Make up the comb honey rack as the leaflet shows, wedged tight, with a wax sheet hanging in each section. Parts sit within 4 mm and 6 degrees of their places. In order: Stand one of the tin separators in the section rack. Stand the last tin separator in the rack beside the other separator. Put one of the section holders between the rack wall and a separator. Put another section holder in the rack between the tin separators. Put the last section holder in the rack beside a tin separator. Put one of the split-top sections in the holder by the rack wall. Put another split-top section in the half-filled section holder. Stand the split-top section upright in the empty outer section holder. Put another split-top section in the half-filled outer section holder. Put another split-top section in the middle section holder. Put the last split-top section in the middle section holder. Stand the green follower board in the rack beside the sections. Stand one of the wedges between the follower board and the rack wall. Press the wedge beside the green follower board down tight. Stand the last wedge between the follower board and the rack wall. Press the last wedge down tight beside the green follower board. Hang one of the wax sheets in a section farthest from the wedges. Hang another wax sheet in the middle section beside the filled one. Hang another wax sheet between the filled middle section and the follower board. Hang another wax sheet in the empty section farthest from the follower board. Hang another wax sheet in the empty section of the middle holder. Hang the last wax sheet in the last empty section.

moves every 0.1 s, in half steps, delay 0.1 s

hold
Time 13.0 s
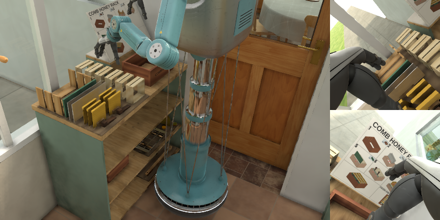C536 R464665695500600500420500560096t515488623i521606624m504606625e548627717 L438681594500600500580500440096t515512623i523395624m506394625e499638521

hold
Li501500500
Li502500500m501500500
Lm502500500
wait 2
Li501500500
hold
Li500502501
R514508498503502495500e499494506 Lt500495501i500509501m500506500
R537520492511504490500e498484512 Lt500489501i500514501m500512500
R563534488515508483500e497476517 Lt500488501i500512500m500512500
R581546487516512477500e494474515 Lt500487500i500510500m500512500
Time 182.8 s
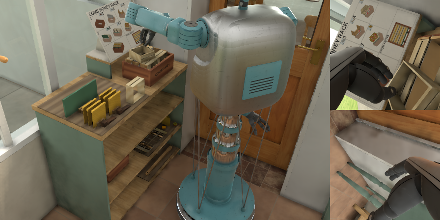C536 R646807622540552425576527559096t515488623i521606624m504606625e634706646 L474706694464593501550520416016t515469624i524438625m506438625e469636615

L509502505497532521500
L507500505497532521500
L509502505497532521500
L509502505499532520500e497492496
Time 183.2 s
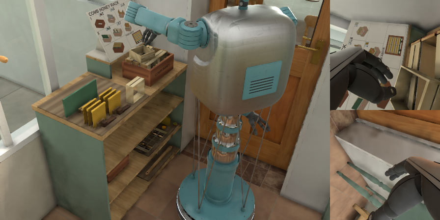C536 R646807622540552425576527559096t515488623i521606624m504606625e634706646 L476705696451586510525525406016t515469624i524438625m506438625e469635614

L507502505499532520500
L507502505498534523500e492506491
L507504505498532523500e488516486
L509504505497532521500
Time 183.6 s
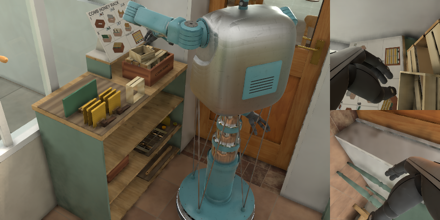C536 R646807622540552425576527559096t515488623i521606624m504606625e634706646 L477706697441578522497525403016t515469624i524438625m506438625e468635613

L507506503497532521500e485516480
L507504505497534521500
L505506503497532521500
L507506503497532521500e487512482
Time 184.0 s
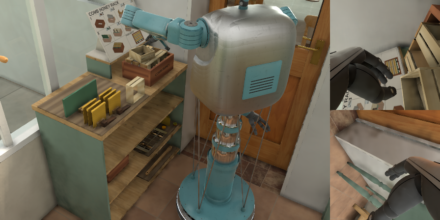C536 R646807622540552425576527559096t515488623i521606624m504606625e634706646 L479706699436569535470521407016t515469624i524438625m506438625e465638610

L507506505497532521500
L505506505497532521500
L505506503499532520500
L505508503499530518500
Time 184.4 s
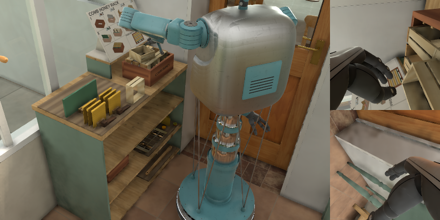C536 R646807622540552425576527559096t515488623i521606624m504606625e634706646 L480707700436559549446512416016t515469624i524438625m506438625e463639607

L503508504497526517500e492512487
L503508504497524517500e491518485
L502506502498522514500
L502504502500518510500
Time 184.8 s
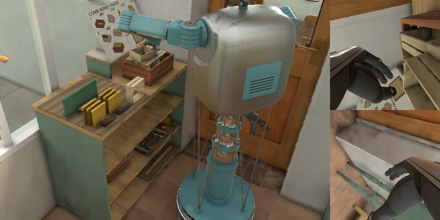C536 R646807622540552425576527559096t515488623i521606624m504606625e634706646 L481709701440552561430503428016t515469624i524438625m506438625e462641604

L502504502499510506500
hold
hold
hold
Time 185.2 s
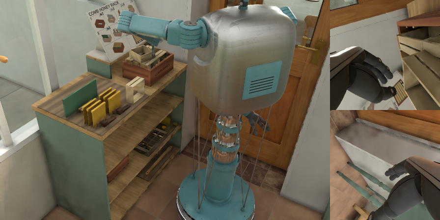C536 R646807622540552425576527559096t515488623i521606624m504606625e634706646 L481709702442550564426499433016t515469624i524438625m506438625e461642603

L499514494502502498500
L500528490501506496500
L499534492499504496500
L499530496
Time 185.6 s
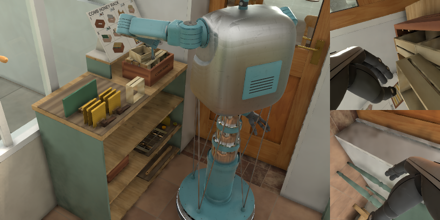C536 R646807622540552425576527559096t515488623i521606624m504606625e634706646 L481713700444551566424501435016t515469624i524438625m506438625e461645602

L502526498
L502522500
L500514500
hold
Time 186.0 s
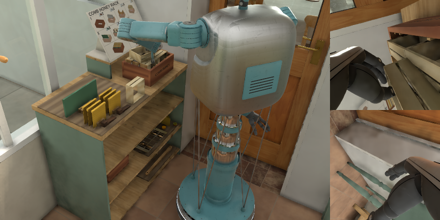C536 R646807622540552425576527559096t515488623i521606624m504606625e634706646 L481718700444551565424501435016t515469624i524438625m506438625e461649602

hold
Lt500497500i500503500m500503500
Lt500495500i500505500m500505500
Lt500495500i500505500m500505500
Lt500496500i500506500m500505500
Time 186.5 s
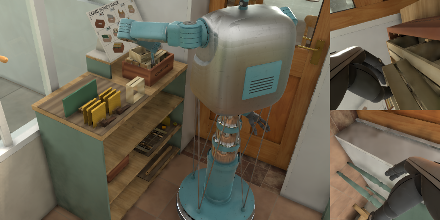C536 R646807622540552425576527559096t515488623i521606624m504606625e634706646 L481718700444551566424501435011t515466624i524440626m506440625e461650602

Lt500496500i500506500m500505500
Lt500496500i500506500m500505500
Li500502500m500505500
Lt501495498i499503498m500502498
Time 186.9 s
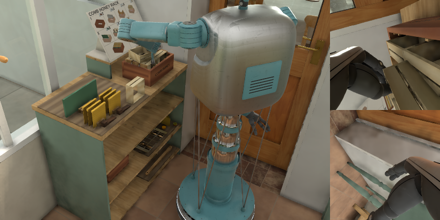C536 R646807622540552425576527559096t515488623i521606624m504606625e634706646 L481718700444551566424501435001t515463625i525446626m506446626e461650602

Lt501490496i498505497m499503497
Lt501486495i498507497m499504497
Lt501488496
Lt501488496m500505498
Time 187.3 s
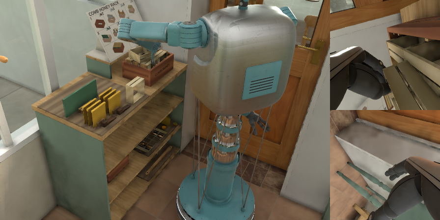C536 R646807622540552425576527559096t515488623i521606624m504606625e634706646 L481718700444551565424501435000t515461624i524447625m506447625e461650602

L500498500
L500482500
L498464500t501492497i498505498m500503499e494468499
L498446498502498498500e491456495
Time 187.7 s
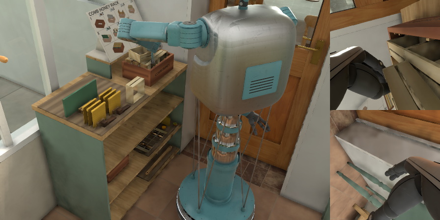C536 R646807622540552425576527559096t515488623i521606624m504606625e634706646 L481717700445551566424501435000t515461624i524447626m506447625e461649602

L497438494503496495500
L490452487511486490500
L482476479518478485500
L479494473519474483500
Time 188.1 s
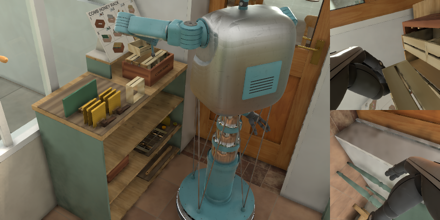C536 R646807622540552425576527559096t515488623i521606624m504606625e634706646 L480706699443551565428507431000t515461624i523447625m507447625e458642599

L479498473521472482500
L480500475522472484500t500490497
L480500475522472484500i499506498e500528486
L480500475521472482500
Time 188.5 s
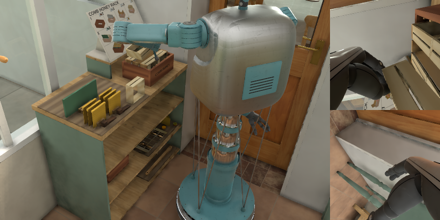C536 R646807622540552425576527559096t515488623i521606624m504606625e634706646 L476705693437549560445527421000t515461624i523447625m507447625e456650592

L480502475521472482500t500489496m499504498
L478502475519472483500t500492497i499504498m500503498
L478500475519472483500
L480500475521472482500
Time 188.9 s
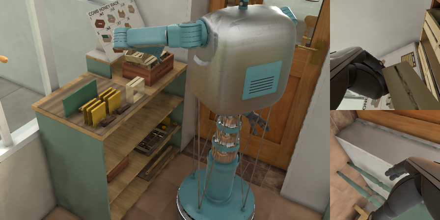C536 R646807622540552425576527559096t515488623i521606624m504606625e634706646 L471705687432549554467545417000t515461624i524447625m506447625e457656589

L480500475522472484500
L480500475522472484500
L480500475521472482500e504516497
L480500475519472483500
